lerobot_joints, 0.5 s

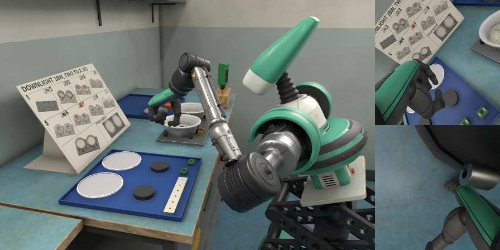R joints 28 24 -72 35 -1 -26 -21, 196 -373 84, 8 -79 -61, -3 61 -79, 96, tips 15 -36 106, 21 129 107, 4 130 108, -12 131 104, -30 123 85. L joints 80 94 -7 126 97 -94 36, 467 332 916, -1 0 -100, -100 -1 1, 4, tips 17 -33 106, 18 -61 108, 7 -43 74, -10 -40 66, -21 -39 60. Torso joints 20. Base. Camera 18 987 1229, 46 -81 -36, -87 -50 0
{"right_j1.pos": 28.4, "right_j2.pos": 23.6, "right_j3.pos": -72.4, "right_j4.pos": 35.1, "right_j5.pos": -0.8, "right_j6.pos": -26.2, "right_j7.pos": -20.6, "right_grip.pos": 100, "right_thumb_x.pos": 14.9, "right_thumb_y.pos": -36.3, "right_thumb_z.pos": 106.1, "right_index_x.pos": 21.3, "right_index_y.pos": 129.4, "right_index_z.pos": 107.1, "right_middle_x.pos": 4.2, "right_middle_y.pos": 130.5, "right_middle_z.pos": 108.0, "right_ring_x.pos": -12.4, "right_ring_y.pos": 130.6, "right_ring_z.pos": 104.2, "right_little_x.pos": -30.4, "right_little_y.pos": 123.5, "right_little_z.pos": 85.4, "left_j1.pos": 80.2, "left_j2.pos": 93.9, "left_j3.pos": -7.5, "left_j4.pos": 126.1, "left_j5.pos": 97.2, "left_j6.pos": -93.7, "left_j7.pos": 36.0, "left_grip.pos": 4, "left_thumb_x.pos": 17.4, "left_thumb_y.pos": -32.9, "left_thumb_z.pos": 106.4, "left_index_x.pos": 17.9, "left_index_y.pos": -61.1, "left_index_z.pos": 108.2, "left_middle_x.pos": 6.6, "left_middle_y.pos": -43.1, "left_middle_z.pos": 73.9, "left_ring_x.pos": -9.7, "left_ring_y.pos": -40.3, "left_ring_z.pos": 65.7, "left_little_x.pos": -21.1, "left_little_y.pos": -38.7, "left_little_z.pos": 59.5, "t1.pos": 20.3, "forward.pos": 0.0, "left.pos": 0.0, "turn_left.pos": 0.0}

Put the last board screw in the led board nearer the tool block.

{"right_j1.pos": 27.8, "right_j2.pos": 21.1, "right_j3.pos": -72.4, "right_j4.pos": 30.4, "right_j5.pos": -12.2, "right_j6.pos": -22.3, "right_j7.pos": -13.5, "right_grip.pos": 100, "right_thumb_x.pos": 14.3, "right_thumb_y.pos": -35.8, "right_thumb_z.pos": 106.9, "right_index_x.pos": 21.4, "right_index_y.pos": 129.4, "right_index_z.pos": 106.8, "right_middle_x.pos": 4.2, "right_middle_y.pos": 130.3, "right_middle_z.pos": 108.7, "right_ring_x.pos": -12.3, "right_ring_y.pos": 130.6, "right_ring_z.pos": 104.2, "right_little_x.pos": -30.8, "right_little_y.pos": 125.0, "right_little_z.pos": 83.2, "left_j1.pos": 80.2, "left_j2.pos": 93.9, "left_j3.pos": -7.5, "left_j4.pos": 126.1, "left_j5.pos": 97.2, "left_j6.pos": -93.7, "left_j7.pos": 36.0, "left_grip.pos": 4, "left_thumb_x.pos": 17.4, "left_thumb_y.pos": -33.0, "left_thumb_z.pos": 106.4, "left_index_x.pos": 17.8, "left_index_y.pos": -60.8, "left_index_z.pos": 108.1, "left_middle_x.pos": 6.6, "left_middle_y.pos": -43.2, "left_middle_z.pos": 74.1, "left_ring_x.pos": -9.8, "left_ring_y.pos": -40.2, "left_ring_z.pos": 65.7, "left_little_x.pos": -20.8, "left_little_y.pos": -38.7, "left_little_z.pos": 59.6, "t1.pos": 20.3, "forward.pos": 0.0, "left.pos": 0.0, "turn_left.pos": 0.0}
